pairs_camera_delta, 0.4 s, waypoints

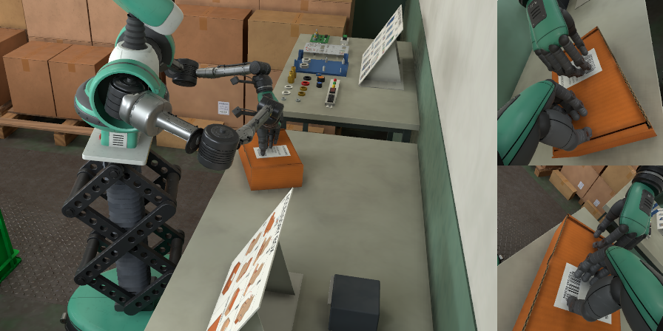R 47 -57 1916, -3 87 49, 0 -49 87, 32, tips 15 24 124, 21 70 125, 4 72 126, -12 70 121, -27 73 109. L 59 -122 2033, -2 86 50, -34 -48 81, 18, tips 15 -30 125, 21 -63 126, 4 -64 125, -12 -64 122, -27 -66 110. Base. Camera 993, 2 -87 -49

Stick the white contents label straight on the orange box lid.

R: position x=-16 y=+2 z=+0 rotation rx=-0.3 ry=-0.3 rz=+0.4 grip=+1 thumb thumb_x=+0 thumb_y=+0 thumb_z=+0 index index_x=+0 index_y=+0 index_z=+0 middle middle_x=+1 middle_y=-1 middle_z=+0 ring ring_x=+0 ring_y=+0 ring_z=+0 little little_x=+0 little_y=+0 little_z=+0 | L: position x=+0 y=+5 z=+4 rotation rx=+0.4 ry=-0.3 rz=+0.3 grip=+4 thumb thumb_x=+0 thumb_y=+0 thumb_z=+0 index index_x=+0 index_y=-5 index_z=+0 middle middle_x=+0 middle_y=-3 middle_z=+1 little little_x=+0 little_y=+0 little_z=+0 | base forward=+0 left=+0 turn_left=+0.0
